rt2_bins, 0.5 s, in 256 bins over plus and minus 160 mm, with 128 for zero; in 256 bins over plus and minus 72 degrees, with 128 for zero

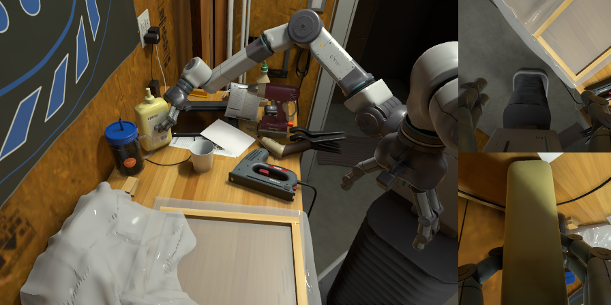R 552 -780 105, 82 5 -58, -6 100 0, 47, tips 0 -34 145, 12 30 146, -12 30 146. L 491 -32 345, 0 0 -100, 0 -100 0, 125, tips 0 72 146, 12 -70 147, -12 -70 147. Camera 899 65 754, -47 -58 -66, -79 61 2

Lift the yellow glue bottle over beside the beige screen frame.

0 94 168 187 128 128 138 191 128 128 128 128 128 128 128 128 128 124 59 125 128 128 117 74 128 120 128 128 142 128 128 142 128
